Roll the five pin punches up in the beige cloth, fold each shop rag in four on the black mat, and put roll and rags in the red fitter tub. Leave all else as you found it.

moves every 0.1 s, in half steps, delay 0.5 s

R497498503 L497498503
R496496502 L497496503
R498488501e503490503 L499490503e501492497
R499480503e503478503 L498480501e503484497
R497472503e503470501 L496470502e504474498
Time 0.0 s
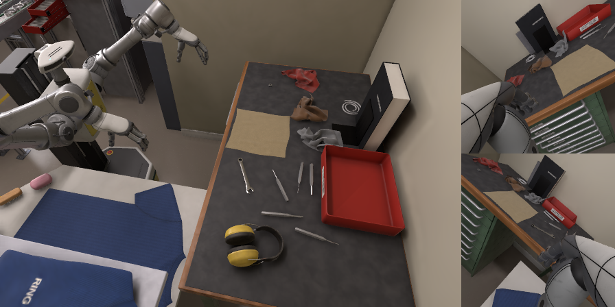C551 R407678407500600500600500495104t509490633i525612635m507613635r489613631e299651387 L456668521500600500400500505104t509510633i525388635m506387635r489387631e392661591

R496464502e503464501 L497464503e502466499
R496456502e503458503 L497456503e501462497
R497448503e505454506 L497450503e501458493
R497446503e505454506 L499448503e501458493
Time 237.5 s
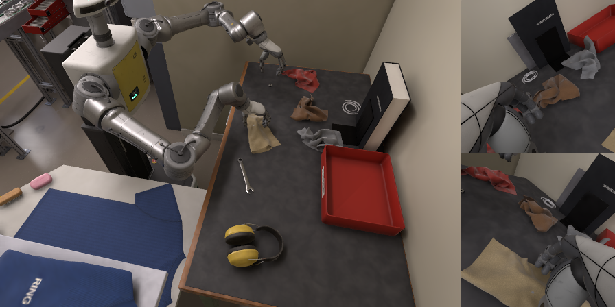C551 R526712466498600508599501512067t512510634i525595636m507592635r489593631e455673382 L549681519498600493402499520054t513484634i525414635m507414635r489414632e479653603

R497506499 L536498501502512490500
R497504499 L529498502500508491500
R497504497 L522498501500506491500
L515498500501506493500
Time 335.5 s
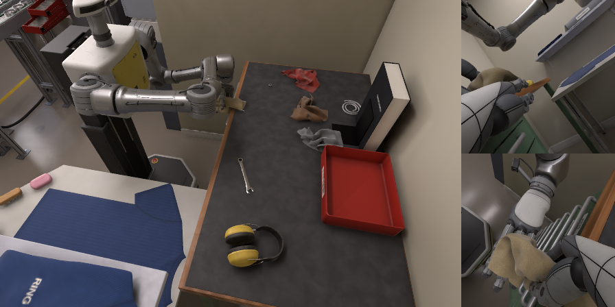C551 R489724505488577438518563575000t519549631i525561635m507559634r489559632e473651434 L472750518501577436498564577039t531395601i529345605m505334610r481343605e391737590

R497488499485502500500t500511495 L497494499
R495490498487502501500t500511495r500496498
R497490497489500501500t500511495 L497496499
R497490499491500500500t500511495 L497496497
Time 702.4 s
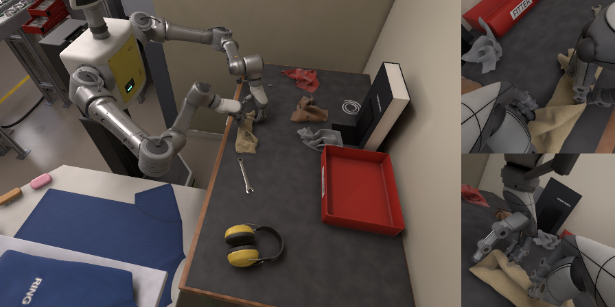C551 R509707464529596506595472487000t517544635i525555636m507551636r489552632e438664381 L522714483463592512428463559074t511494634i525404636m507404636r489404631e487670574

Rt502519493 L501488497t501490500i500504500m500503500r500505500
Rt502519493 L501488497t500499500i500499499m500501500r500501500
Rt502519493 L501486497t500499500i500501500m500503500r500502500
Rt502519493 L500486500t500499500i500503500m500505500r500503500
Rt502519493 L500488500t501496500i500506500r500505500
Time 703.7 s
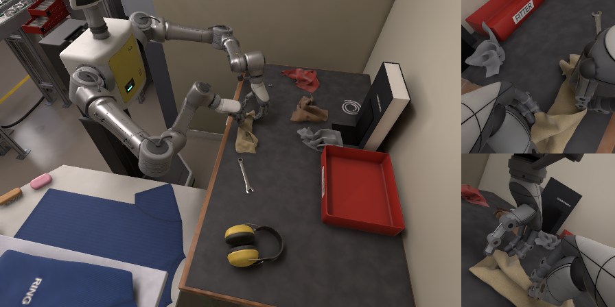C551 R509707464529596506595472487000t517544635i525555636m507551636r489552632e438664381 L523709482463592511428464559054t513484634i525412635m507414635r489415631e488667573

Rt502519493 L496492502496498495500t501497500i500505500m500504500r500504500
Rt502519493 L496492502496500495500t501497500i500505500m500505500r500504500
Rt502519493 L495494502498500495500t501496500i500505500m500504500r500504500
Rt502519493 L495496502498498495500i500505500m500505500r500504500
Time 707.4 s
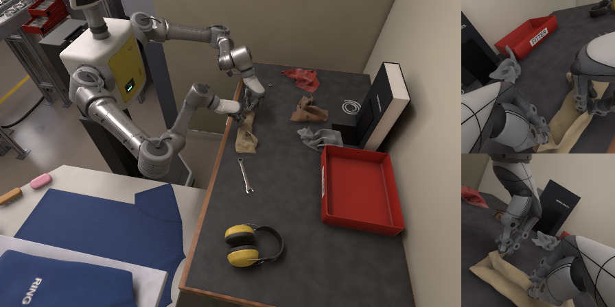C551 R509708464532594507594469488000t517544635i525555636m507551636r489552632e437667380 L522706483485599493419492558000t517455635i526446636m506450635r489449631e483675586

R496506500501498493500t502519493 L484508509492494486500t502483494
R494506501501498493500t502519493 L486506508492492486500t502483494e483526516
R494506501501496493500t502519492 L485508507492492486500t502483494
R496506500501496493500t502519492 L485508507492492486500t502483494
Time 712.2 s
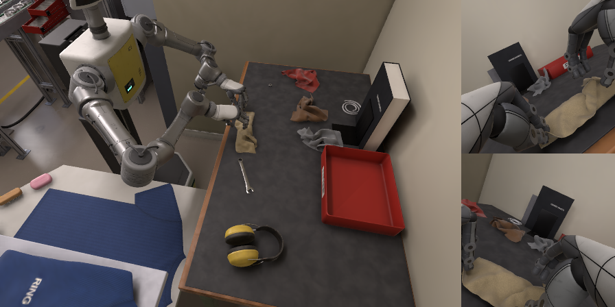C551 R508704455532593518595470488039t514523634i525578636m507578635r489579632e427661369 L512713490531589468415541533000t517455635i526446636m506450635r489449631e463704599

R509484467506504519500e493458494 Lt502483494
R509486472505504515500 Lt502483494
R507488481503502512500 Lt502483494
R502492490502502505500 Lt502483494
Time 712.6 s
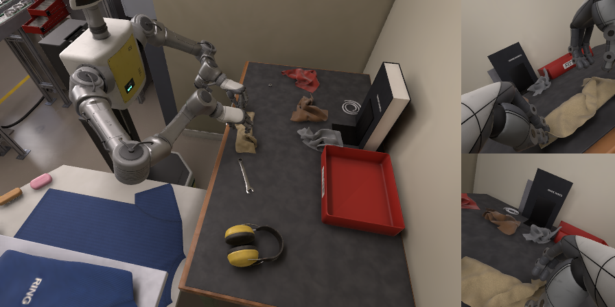C551 R510700447519596522597485483039t514523634i525578636m507578635r489579632e425652367 L512713490531589468415541533000t517455635i526446636m506450635r489449631e463704599

Lt502483494
R497498499 Lt502483494
R498498501 Lt502483494
Lt502483494
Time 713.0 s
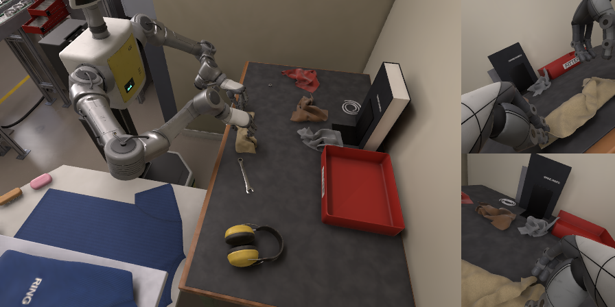C551 R512698442508596525598497480039t514523634i525578636m507578635r489579632e423645366 L512713490531589468415541533000t517455635i526446636m506450635r489449631e463703599

Lt502483494
Lt502483494
R499498503 Lt502483494
Lt502483494
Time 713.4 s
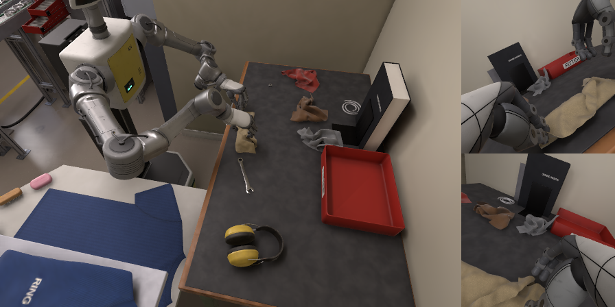C551 R512698441508596526598498480039t514523634i525578636m507578635r489579632e423645366 L512713490531589468415541533000t517455635i526446636m506450635r489449631e463703599

Lt502483494
Lt502483494
Lt502483494
Lt502483494
Lt502483494
R499498503498498501500t500497500i500503500m500503500r500503500 Lt502483494
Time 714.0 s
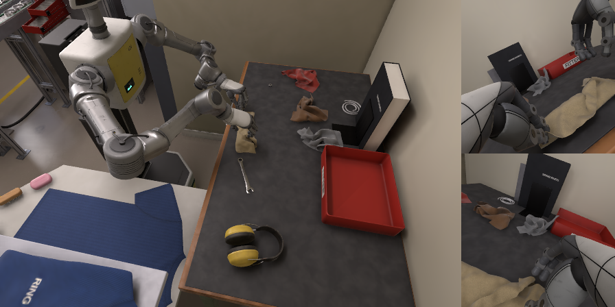C551 R512698441508596526598498480039t514523634i525578636m507578635r489579632e423645366 L512713490531589468415541533000t517455635i526446636m506450635r489449631e463703599

R502500504497494503500t499494500i500506500m500506500r500506500 Lt502483494
R506500504498490505500t499491500i500509500m500509500r500509500 Lt502483494
R510500502497486508500t499492500i500508500m500508500r500508500 Lt502483494
R511502504493484510500 Lt502483494
R513500505493482510500 Lt502483494
R514500507495482509500 Lt502483494
R513500505493482510500 Lt502483494
R511502504493482510500 Lt502483494
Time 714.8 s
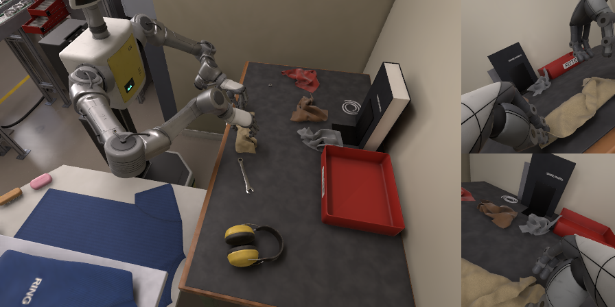C551 R513698442503597525599501485053t513516634i525585636m507585635r489586632e425643367 L512713490531589468415541533000t517455635i526446636m506450635r489449631e463703599

R511502506493482510500 Lt502483494
R513502505493482510500 Lt502483494
R514500507493482510500 Lt502483494
R513500505495482509500 Lt502483494
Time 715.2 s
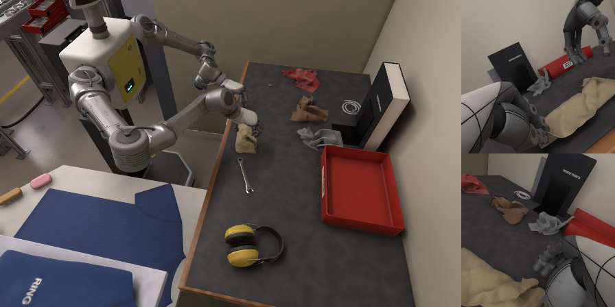C551 R516699442493598520600508499059t512513634i525589636m507589635r489590632e430640371 L512713490531589468415541533000t517455635i526446636m506450635r489449631e463703599

R511502506495482509500 Lt502483494
R511502506493482510500 Lt502483494
R511502506493482510500 Lt502483494
R511502506493482510500e529492535 Lt502483494
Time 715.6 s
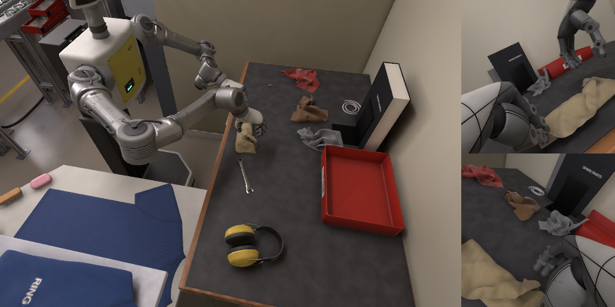C551 R519700443483598514598516512059t512513634i525589636m507589635r489590632e435638376 L512713490531589468415541533000t517455635i526446636m506450635r489449631e463703599

R511502506493482510500e527496534 Lt502483494
R511502506493482510500e530504537 Lt502483494
R508504503493482510500 Lt502483494
R505508502494484507500 Lt502483494
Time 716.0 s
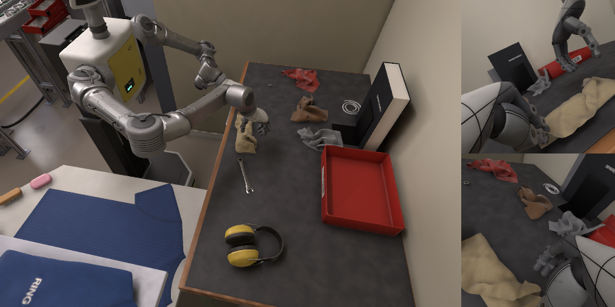C551 R522701444474596507594524525059t512513634i525589636m507589635r489590632e440637381 L512713490531589468415541533000t517455635i526446636m506450635r489449631e463703599

R501518502 Lt502483494
R498528501 Lt502483494
R495532498500500500500 Lt502483494
R492532497 Lt502483494
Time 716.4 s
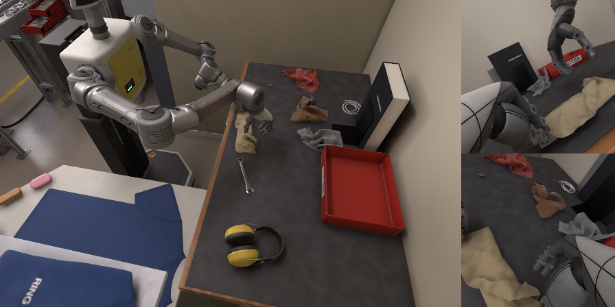C551 R524702445466594498587532536059t512513634i525589636m507589635r489590632e446636388 L512713490531589468415541533000t517455635i526446636m506450635r489449631e463703599

R489532496 Lt502483494
R484528494 Lt502483494
R475520489 Lt502483494
R471510489 Lt502483494
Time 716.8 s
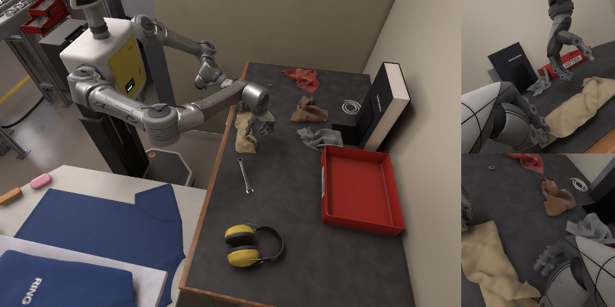C551 R525707445464593494584535540059t512513634i525589636m507589635r489590632e447640390 L512713490531589468415541533000t517455635i526446636m506450635r489449631e463703599

R475504489 Lt502483494
R481500493 Lt502483494
Lt502483494
Lt502483494
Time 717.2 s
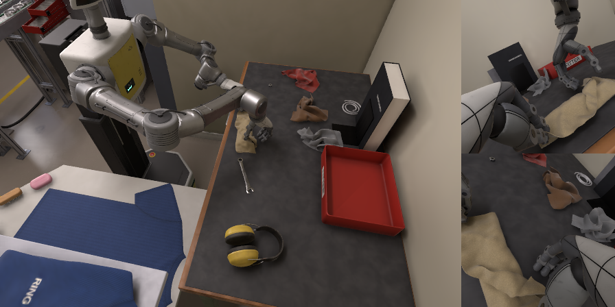C551 R522713443463593494584536540059t512513634i525589636m507589635r489590632e445643387 L512713490531589468415541533000t517455635i526446636m506450635r489449631e463703599

Lt502483494
Lt502483494
Lt502483494
Rt500502500i500498500m500498500r500497500 Lt502483494
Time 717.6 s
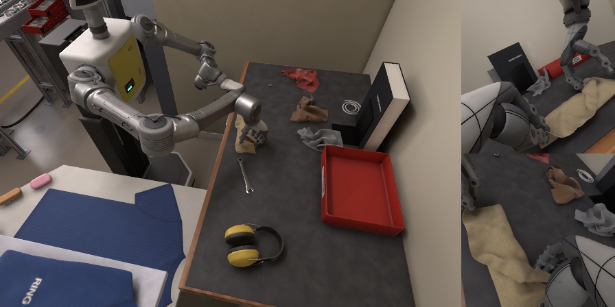C551 R518714441464593495585535540059t512513634i525589636m507589635r489590632e443643384 L512713490531589468415541533000t517455635i526446636m506450635r489449631e463703599

R498494501t500506500m500499500r500494500 Lt502483494
R501490502t500502500i500499500r500499500e506492508 Lt502483494
R501488502t500503500i500497500m500497500r500498500 Lt502483494
R501488502t500503500i500495500m500495500r500497500 Lt502483494
R501488502 Lt502483494
R501490502t501504500i500494500m500495500r500494500 Lt502483494
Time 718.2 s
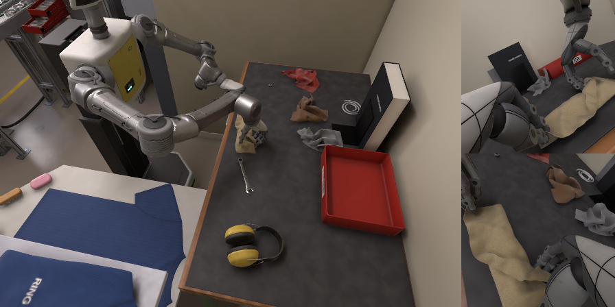C551 R518714442464593495584535540058t513514634i525588636m507588635r489588632e443643384 L512713490531589468415541533000t517455635i526446636m506450635r489449631e463703599

R499492503t501504500m500496500 Lt502483494
R499492503m500499500r500494500 Lt502483494
R498492501t500499500i500498500m500499500r500499500 Lt502483494
R500492500t500501500i500496500m500497500r500496500 Lt502483494
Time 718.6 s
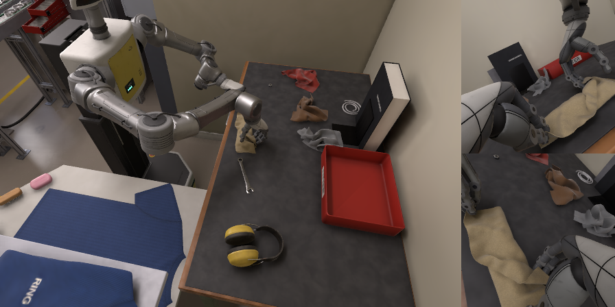C551 R519712442464593495584535540050t513518634i525584636m507584635r489584632e443641385 L512713490531589468415541533000t517455635i526446636m506450635r489449631e463704599

R500492500t501504500i500495500m500495500r500497500 Lt502483494
R499492503t501506500i500494500m500495500r500494500 Lt502483494
R499494503501500497500t501504500i500495500m500495500 Lt502483494
R498496501t501504500i500494500m500495500r500494500 Lt502483494
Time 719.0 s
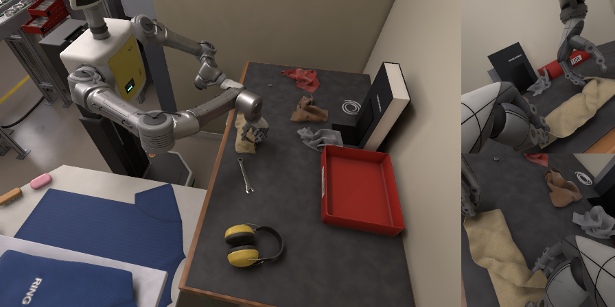C551 R519711442464593494584535540041t514522634i525579636m507581635r489578632e444640385 L512713490531589468415541533000t517455635i526446636m506450635r489449631e463704599

R497496499501500497500t501503500m500495500 Lt502483494
R498496501501500497500t501506500i500494500m500495500r500494500 Lt502483494
R498498501501500497500t501504500m500495500 Lt502483494
R498498501501500497500t501504500i500494500m500495500r500495500 Lt502483494
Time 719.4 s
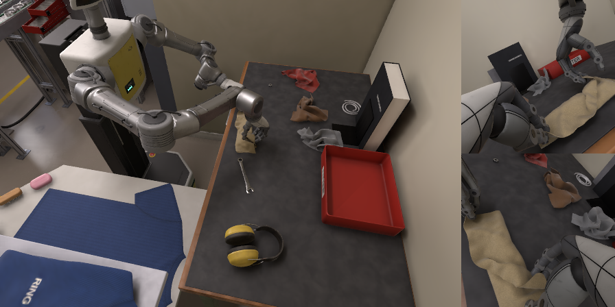C551 R520710442464593495584535540032t514526634i525573636m507576635r489574632e444640385 L512713490531589468415541533000t517455635i526446636m506450635r489449631e463704599

R498498501501500497500t501503501i500494500m500495500r500494499 Lt502483494
R499498503501500497500t501504501i500494500m500495500r500494499 Lt502483494
R499500503502500495500t501504500i500493499m500495500r500494500 Lt502483494
R501500502t501506500i500493500m500495500r500495500 Lt502483494
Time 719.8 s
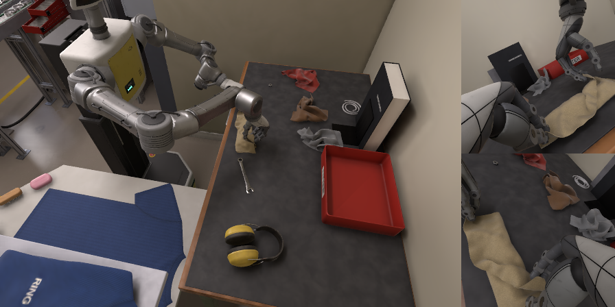C551 R520709442466594495585533541022t515530634i525567636m507569635r489567632e443640384 L512713490531589468415541533000t517455635i526446636m506450635r489449631e463704599

R500500500501502497500t501506500i500494500m500495500r500495500 Lt502483494
Rt501505500i500494499m500494500r500495500 Lt502483494
R498498501t501506500m500494500r500495500 Lt502483494
Rt501506500m500494500r500496500 Lt502483494
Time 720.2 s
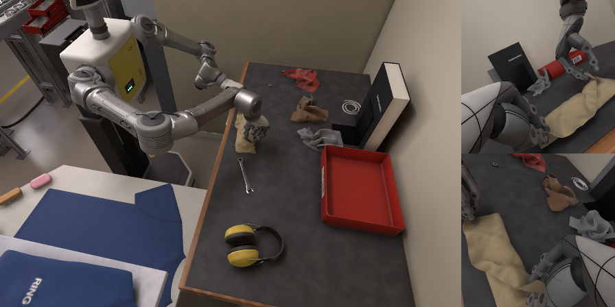C551 R520709443468595496586531541011t516535635i525560636m507563635r489561631e442640384 L512713490531589468415541533000t517455635i526446636m506450635r489449631e463704599

Rt501507499m500494499 Lt502483494
Rt501507498i498496498m499496498 Lt502483494
Rt502514496i497493497m499494497 Lt502483494
Rt502519493i497490496m499493496 Lt502483494
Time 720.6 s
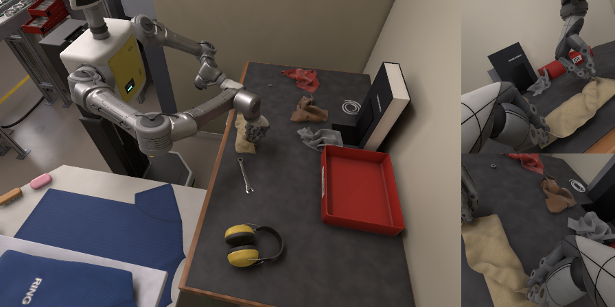C551 R521710443469595497587529540000t517540635i526554636m507557636r489555631e442641383 L512713490531589468415541533000t517455635i526446636m506450635r489449631e463704599

Rt502519493 Lt502483494
Rt502518494i497489496 Lt502483494
Rt502518494 Lt502483494
Rt502517494 Lt502483494
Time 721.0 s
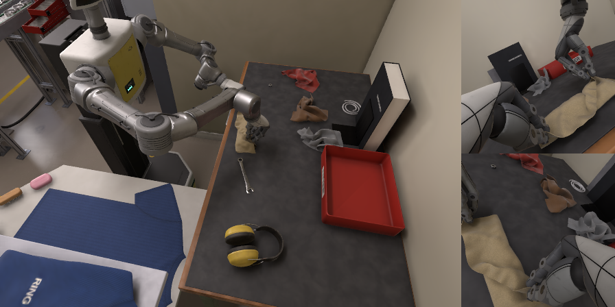C551 R521709443469595497587529540000t517542635i525554635m506555637r489551631e442641383 L512713490531589468415541533000t517455635i526446636m506450635r489449631e463704599

Rt502518494 Lt502483494
Rt502518494 Lt502483494
Rt502518494 Lt502483494
Rt502517494 Lt502483494
Rt502517494 Lt502483494
Rt502517494 Lt502483494
Rt502517494 Lt502483494
Rt502517494 Lt502483494
Rt502517494 Lt502483494
Rt502517494 Lt502483494
Rt502517494 Lt502483494
Rt502517494 Lt502483494
Rt502517494 Lt502483494
Rt502517494 Lt502483494
Rt502517494 Lt502483494
Rt502517494 Lt502483494
Rt502517494 Lt502483494
Rt502517494 Lt502483494
Rt502517494 Lt502483494
Rt502517494 Lt502483494
Rt502517494 Lt502483494
Rt502517494 Lt502483494
Rt502517494 Lt502483494
Rt502517494 Lt502483494
Rt502517494 Lt502483494
Rt502517494 Lt502483494
Rt502517494 Lt502483494
Rt502517494 Lt502483494
Rt502517494 Lt502483494
Rt502517494 Lt502483494
Rt502517494 Lt502483494
Rt502517494 Lt502483494
Rt502517494 Lt502483494
Rt502517494 Lt502483494
Rt502517494 Lt502483494
Rt502517494 Lt502483494
Rt502517494 Lt502483494
Rt502517494 Lt502483494
Rt502517494 Lt502483494
Rt502517494 Lt502483494
Rt502517494 Lt502483494
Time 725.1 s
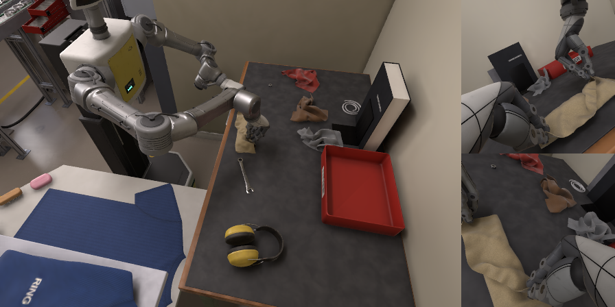C551 R521709443469595497587529540000t517543635i525553635m507554636r489551631e442641383 L512713490531589468415541533000t517455635i526446636m506450635r489449631e463704599

Rt502517494 Lt502483494
Rt502517494 Lt502483494
Rt502517494 Lt502483494
Rt502517494 Lt502483494
Rt502517494 Lt502483494
Rt502517494 Lt502483494
Rt502517494 Lt502483494
Rt502517494 Lt502483494
Rt502517494 Lt502483494
Rt502517494 Lt502483494
Rt502517494 Lt502483494
Rt502517494 Lt502483494
Rt502517494 Lt502483494
Rt502517494 Lt502483494
Rt502517494 Lt502483494
Rt502517494 Lt502483494
Rt502517494 Lt502483494
Rt502517494 Lt502483494
Rt502517494 Lt502483494
Rt502517494 Lt502483494
R496498500501500497500t502517494 Lt502483494
R495496498503502497500t502517494 Lt502483494
R490494493502504495500t502517494 Lt502483494
R487492491503508492500t502517494 Lt502483494
R483490488504510489500t502518494 Lt502483494
R483488486503510488500t502518494 Lt502483494
R482490489505510487500t502518494 Lt502483494
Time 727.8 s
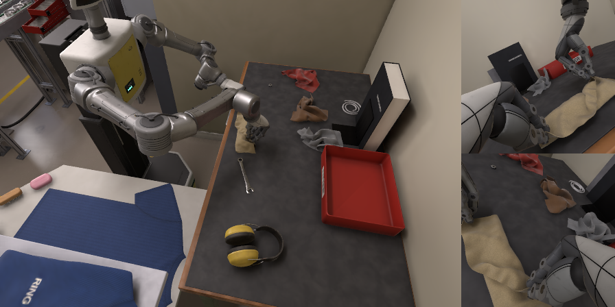C551 R521709443471596498587528540000t517543635i525553635m507554636r489551631e441641382 L512713490531589468415541533000t517455635i526446636m506450635r489449631e463704599

R480494489506510489500t502518494 Lt502483494
R480494489506510489500t502518494 Lt502483494
R482496490503510488500t502518494 Lt502483494
R484498494503510488500t502518494e479504483 Lt502483494
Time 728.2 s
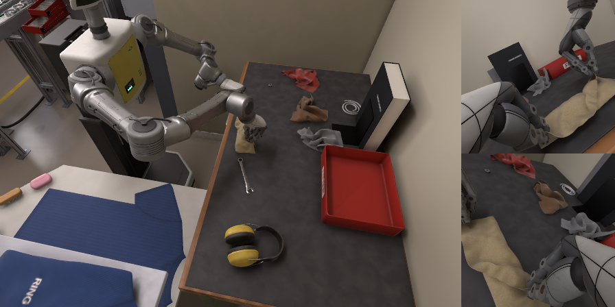C551 R518708440478598502592520535000t517543635i525553635m507554636r489551631e436640377 L512713490531589468415541533000t517455635i526446636m506450635r489449631e463704599

R482500495503510488500t502518493e479510483 Lt502483494
R482500495504510485500t502518493e476516482 Lt502483494
R482500495504510485500t502518493e477520484 Lt502483494
R480502496503510488500t502518494e477526484 Lt502483494e502502499
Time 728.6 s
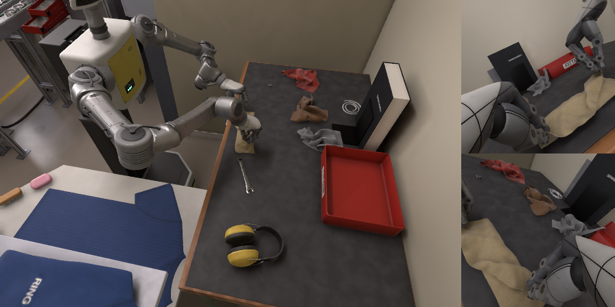C551 R515707438488599506595510528000t517543635i525553635m507554636r489551631e429642370 L512713490531589468415541533000t517455635i526446636m506450635r489449631e463704599

R483502497503510488500t502518494 Lt502483494
R483504497502510486500t502518494 Lt502483494
R484504499502510486500t502518493 Lt502483494
R484504499503510488500t502518493 Lt502483494
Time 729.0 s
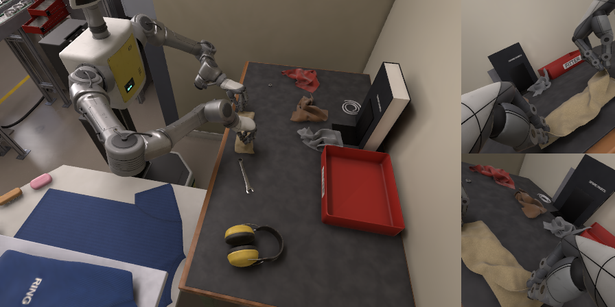C551 R512707437500600510598498520000t517542635i525553635m507554636r489551631e423644366 L512713490531589468415541533000t517455635i526446636m506450635r489449631e463704599

R484506499502508486500t502518493 Lt502483494
R484506499502508486500t502518494 Lt502483494
R484508499502508486500t502518494 Lt502483494
R485510500501508484500t502518493 Lt502483494
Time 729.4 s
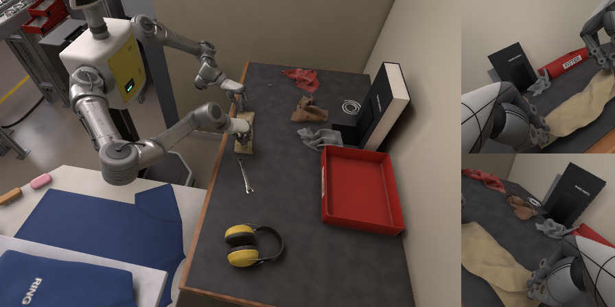C551 R509707436510599511599489513000t517542635i525553635m507554636r489551631e418650363 L512713490531589468415541533000t517455635i526446636m506450635r489449631e463703599

R487510500501508484500t502518493 Lt502483494
R487510501501508484500t502518493 Lt502483494
R487510501501508484500t502518493 Lt502483494
R487510501500508487500t502519494e490534502 Lt502483494
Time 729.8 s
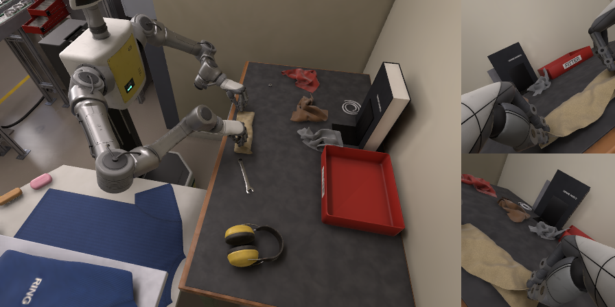C551 R507709436521597512597478506000t517542635i525552635m507553636r489551631e413657360 L512713490531589468415541533000t517455635i526446636m506450635r489449631e463703599

R488508503501506488500t502519494e493526503 Lt502483494
R490506502500504491500t502519494 Lt502483494
Rt502518493 Lt502483494
Rt502518493 Lt502483494
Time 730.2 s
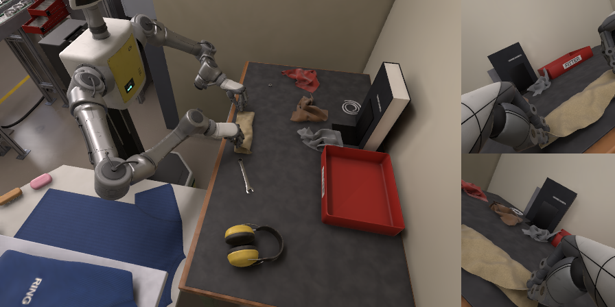C551 R505711436533594511594467500000t517542635i525552635m507553636r489551631e409666360 L512713490531589468415541533000t517455635i526446636m506450635r489449631e463703599

Rt502518493 Lt502483494
Rt502518493 Lt502483494
Rt502519494 Lt502483494
Rt502519494 Lt502483494
